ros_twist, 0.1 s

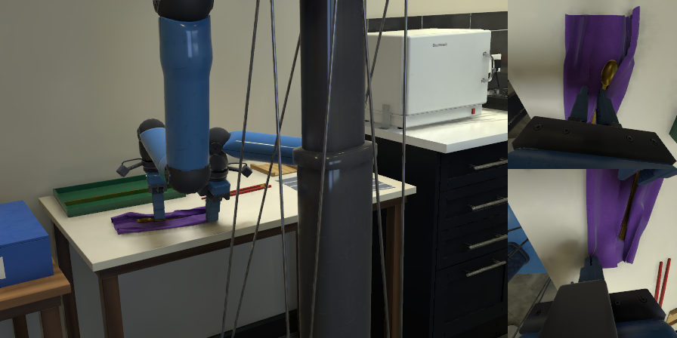R 328 -5 21, 25 -5 -97, 95 -20 26, 2. L 428 99 32, 0 0 -100, 87 -49 0, 19. Base. Camera -932 917 568, 73 -63 -26, -66 -75 -4

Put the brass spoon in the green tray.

right_twist: {linear: {x: 0.000, y: 0.000, z: 0.000}, angular: {x: 0.00, y: 0.00, z: 0.00}}
right_gripper: {position: 0.000}
left_twist: {linear: {x: 0.016, y: -0.013, z: -0.033}, angular: {x: 0.00, y: -0.01, z: -0.04}}
left_gripper: {position: 0.019}
cmd_vel: {linear: {x: 0.000, y: 0.000}, angular: {z: 0.00}}
